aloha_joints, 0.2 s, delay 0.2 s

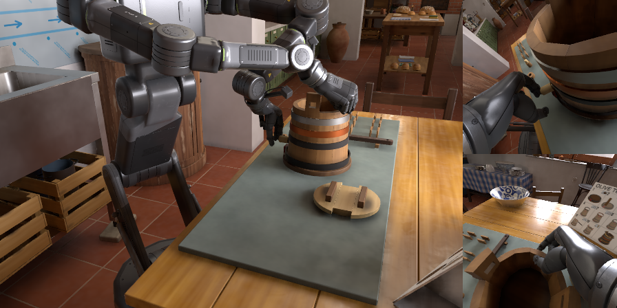R joints 72 -13 -90 55 -123 36 -117, 486 297 984, -17 49 -86, 91 42 6, 0, tips 15 37 123, 16 60 125, 7 45 63, -10 43 56, -22 41 51. L joints 82 26 -124 110 77 -95 -155, 307 210 867, 10 5 -99, 37 -93 -1, 32, tips 15 -24 125, 18 -72 125, 6 -70 126, -10 -40 66, -21 -40 59. Torso joints 394. Base. Camera 1081 -592 1315, -71 57 -41, 64 77 -2
[1.432, 0.454, -2.161, 1.926, 1.353, -1.663, -2.712, 0.33, 0.015, -0.024, 0.125, 0.018, -0.072, 0.125, 0.006, -0.070, 0.126, -0.010, -0.040, 0.066, -0.021, -0.040, 0.059, 1.251, -0.233, -1.566, 0.964, -2.149, 0.624, -2.037, 0.00, 0.015, 0.037, 0.123, 0.016, 0.060, 0.125, 0.007, 0.045, 0.063, -0.010, 0.043, 0.056, -0.022, 0.041, 0.051, 0.394, 0.000, 0.000, 0.000]

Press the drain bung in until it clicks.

[1.435, 0.453, -2.163, 1.923, 1.323, -1.664, -2.717, 0.31, 0.015, -0.024, 0.125, 0.026, -0.068, 0.125, 0.006, -0.069, 0.126, -0.010, -0.040, 0.065, -0.021, -0.040, 0.059, 1.247, -0.237, -1.570, 0.962, -2.133, 0.631, -2.051, 0.00, 0.018, 0.065, 0.109, 0.023, 0.025, 0.107, 0.007, 0.045, 0.063, -0.010, 0.044, 0.055, -0.021, 0.041, 0.052, 0.394, 0.000, 0.000, 0.000]
